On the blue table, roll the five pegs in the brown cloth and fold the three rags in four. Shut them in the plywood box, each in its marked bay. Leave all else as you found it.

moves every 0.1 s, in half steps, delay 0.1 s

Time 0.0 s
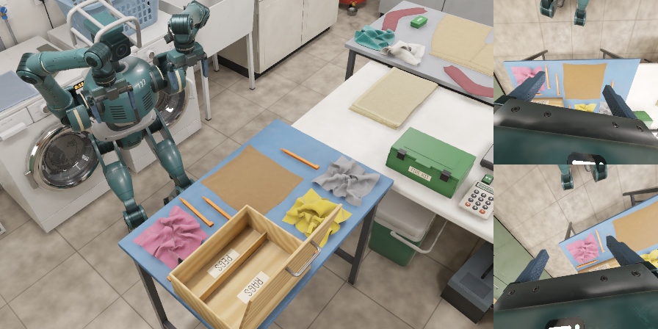C545 R386721527500600500583500556110e320690553 L444719569500600500583500556110e446691640

hold
R500496500 L500496500
R500486500e500486500 L500486500e500486500
R500472500e500470500 L500472500e500470500
R500458500e500458500 L500458500e500458500
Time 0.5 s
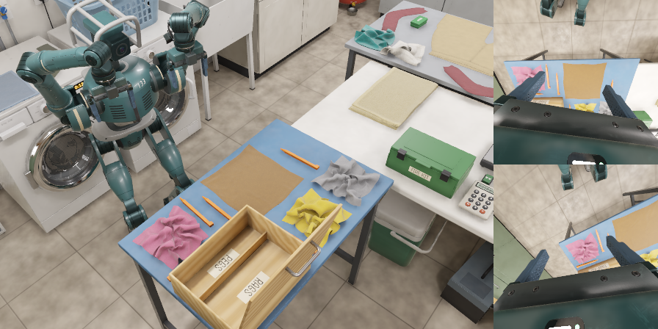C545 R387719527500600500583500556110e320689553 L444717569500600500583500556110e446691639

R500448500e502456501 L500448500e499456497
R500446500e504456501 L500446500e497454497
R500452500e502456501 L500452500e499456497
R500458500e500458500 L500458500e500458500
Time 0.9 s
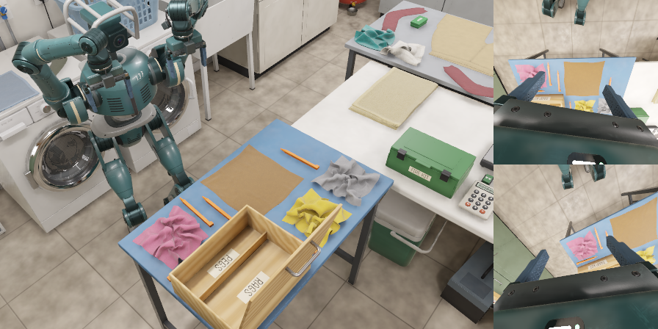C545 R386708527500600500583500556110e320680553 L444707569500600500583500556110e445682639

R500460500e500458500 L500460500e500458500
R500458500e500458500 L500460500e500458500
R500458500e498458499 L500458500e502458501
R500458500e498458499 L500458500e502458501
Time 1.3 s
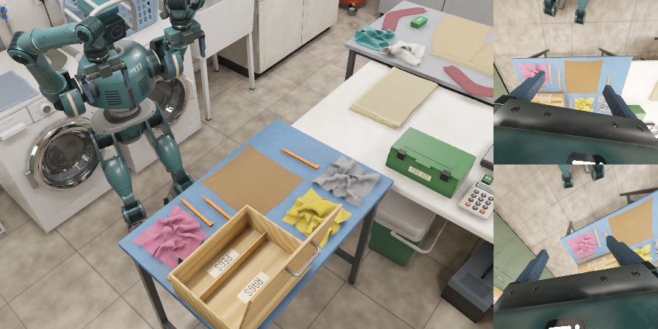C545 R386699527500600500583500556110e321671553 L444698569500600500583500556110e445673639

R500460500e498458499 L500460500e500458500
R500458500e500458500 L500458500e500456500
R500458500e500456500 L500458500e500456500
R500466500e496456499 L500466500e503458503
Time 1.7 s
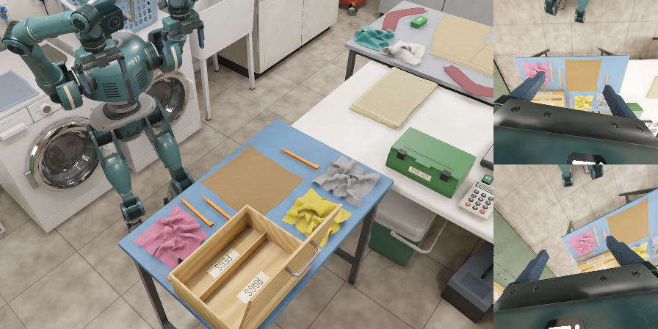C545 R386690527500600500583500556110e320663553 L444689570500600500583500556110e446664639

R500482500e494468500 L500480500e502468505
hold
L500500500
R500498500
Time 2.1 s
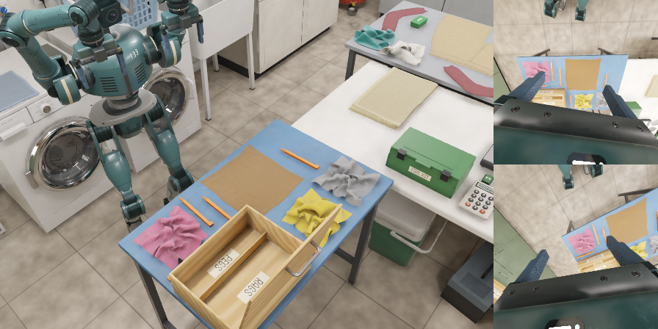C545 R386687527500600500583500556110e320656553 L444686570500600500583500556110e446657640

hold
hold
B502501501
B510503505
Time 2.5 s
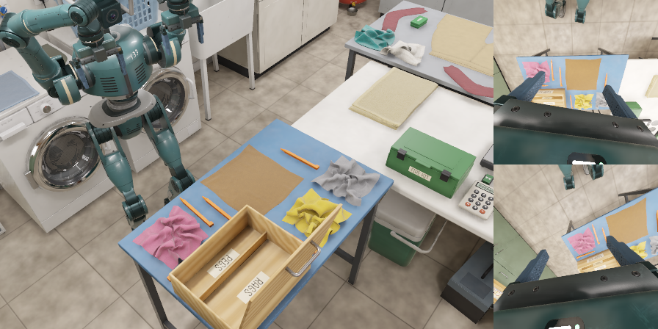C545 R386687527500600500583500556110e320656553 L444686570500600500583500556110e446658640

B521506512
B533510519
B544514524
B553517529
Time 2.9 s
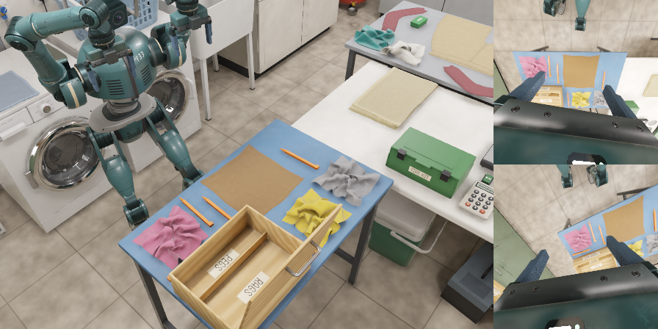C545 R398687522500600499580500559110e328656547 L453685567500600500581500559110e451658637

B559519532
B563520535
B565521536
B563520536
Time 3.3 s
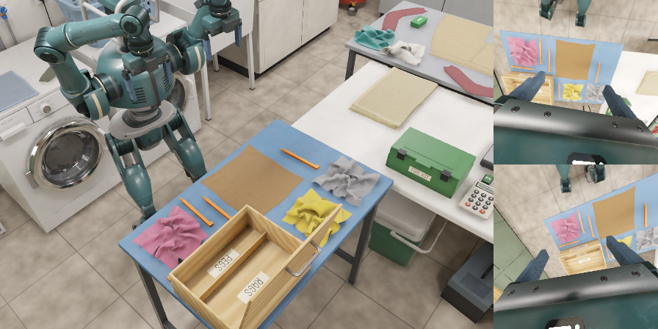C545 R429687510500600500574500567110e355656529 L480686560500600500575500567110e470658631

B559519534
B554517530
B547515526
B537512520
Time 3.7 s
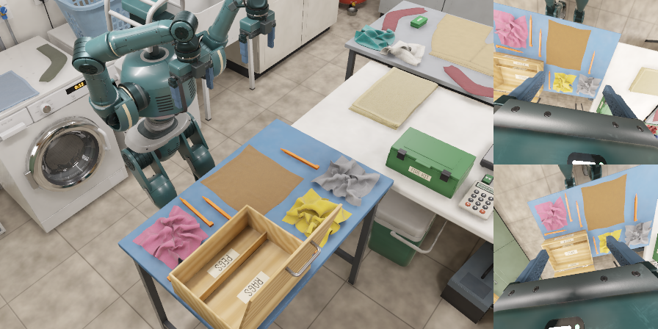C545 R460687502500600500568500574110e386656513 L506686556500600500568500573110e490658626

B526508515
B514504508
hold
hold
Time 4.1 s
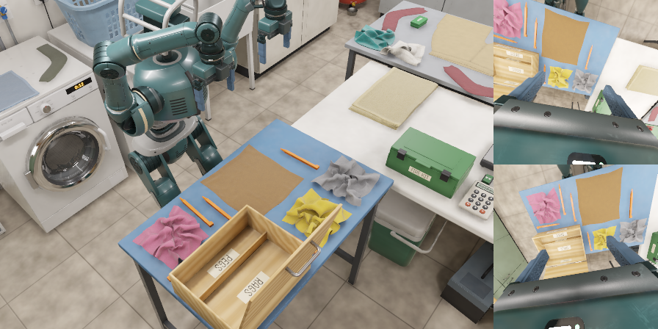C545 R473687500500600500565500576110e401656507 L517686556500600500565500576110e500658624

hold
hold
hold
hold
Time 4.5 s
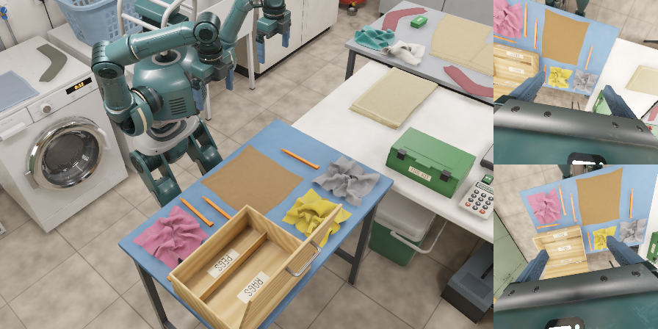C545 R472687500500600500565500576110e401656507 L516686556500600500565500576110e500658624

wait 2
R502502501
R506506502503504499500
R511514504505508498500
R517520506508512494500
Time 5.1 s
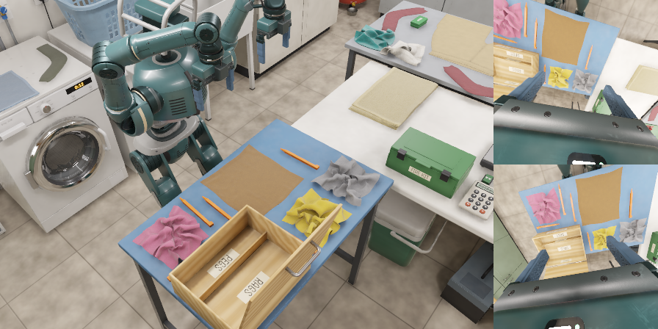C545 R473687500501600500566500575110e401656507 L516686556500600500565500576110e500658624

R525528508513518494500
R530534510517524493500
R533540514520528492500
R538542517524532491500
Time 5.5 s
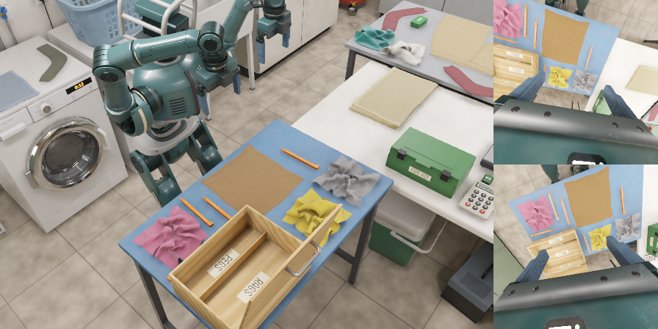C545 R477693502505600508574491566110e402658504 L516686556500600500565500576110e500658624

R541546522528538493500
R544552526532546494500
R545554528537550498500
R547554531542556500500
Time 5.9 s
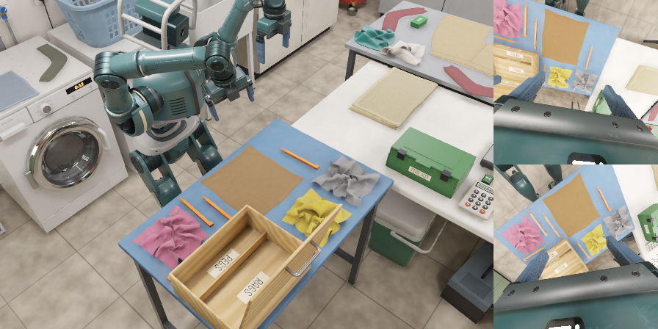C545 R486703506515596525588476540110e403660500 L516686556500600500565500576110e500658624

R548552531547562504500
R550552532552568507500e507528462
R550550532557574513500e505530460
R551544530564578518500e505530461
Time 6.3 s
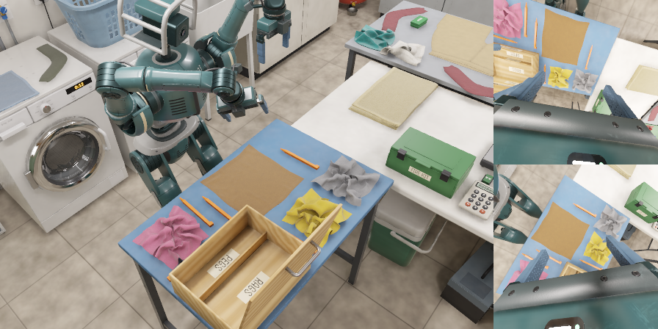C545 R496714513528584546596474490110e405665493 L516686556500600500565500576110e500658624

R554536527569582521500e503530465
R559528520576586526500e505532466
R561516512581588528500e505534468
R563508500588590532500e503534467
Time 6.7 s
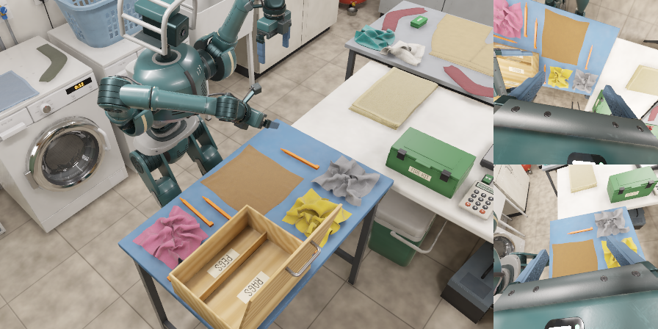C545 R507722519548564560574507433110e407671486 L516686556500600500565500576110e500658624

R561504487591590535500e504534470
R558508473596590539500
R548520459600592541500
R538536445602592543500
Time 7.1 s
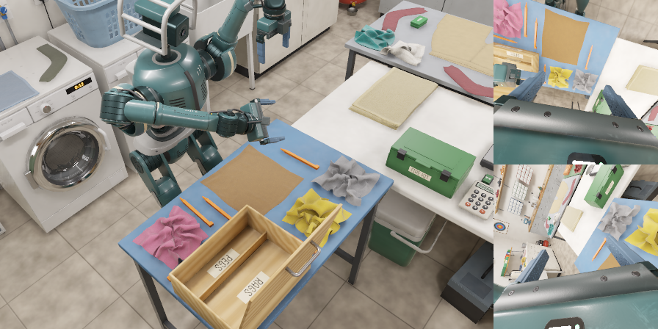C545 R519724517573541554514569429110e408678480 L516686556500600500565500576110e500658624

R523552440600590547500
R509570437600590549500
R491586440597590550500e498540474
R473598444591588548500e497536478
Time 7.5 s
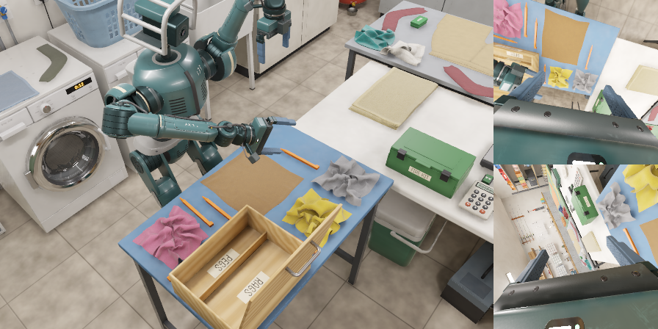C545 R525734505588539527459591502110e408685475 L516686556500600500565500576110e500658624

R457602454585588548500
R440608465579588548500
R427606477570584549500
R418602487564580549500
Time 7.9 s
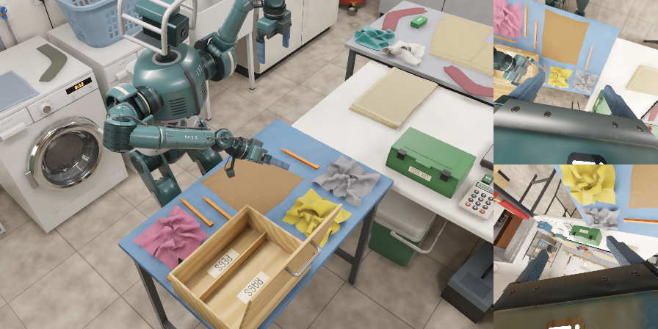C545 R516755496579561503460549578110e407693470 L516686556500600500565500576110e500658624

R410594497555578548500
R405586506546572545500e498526489
R403572511538568545500e496528488
R406560516532562543500e497524490
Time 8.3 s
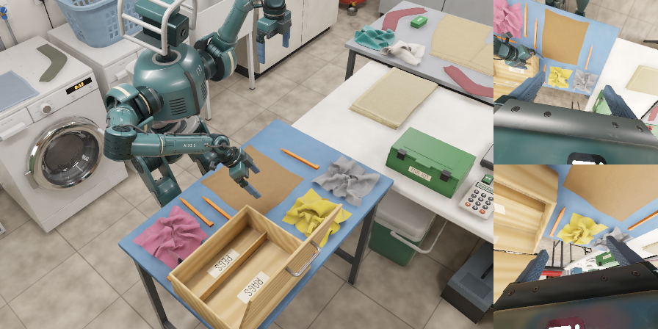C545 R498775494553585494503505600110e407698468 L516686556500600500565500576110e500658624

R411548518526554541500e498518493
R417538520521548539500e498518493
R424530518516542535500e496518492
R432522519511536529500e498514495
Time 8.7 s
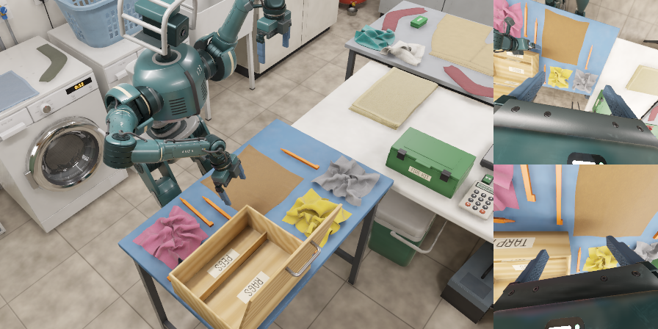C545 R479786498523597496544493590110e406703466 L516686556500600500565500576110e500658624

R444516517509528524500e499510497
R458510513506522521500e503506499
R470506509505516516500e501508498
R481504506503508510500
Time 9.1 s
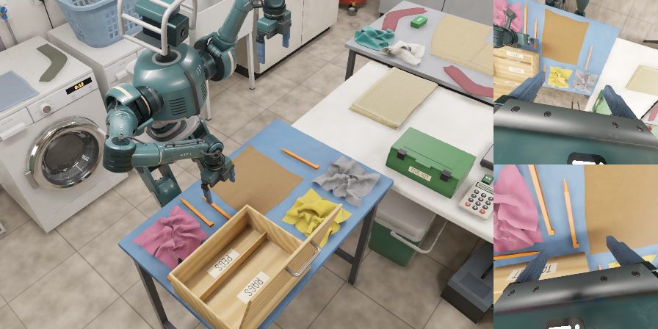C545 R466789501504600499564498577110e405705465 L516686556500600500565500576110e500658624

R490502503
hold
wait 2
L499502497
L496504492497500503500
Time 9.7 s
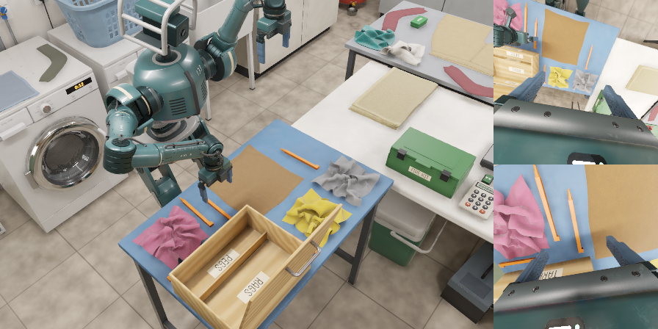C545 R464790502500600500566500575110e405706465 L516686556500600500565500576110e500658624

L493506485492500506500
L490506480487500508500
L486508474483498511500
L480510466481498513500
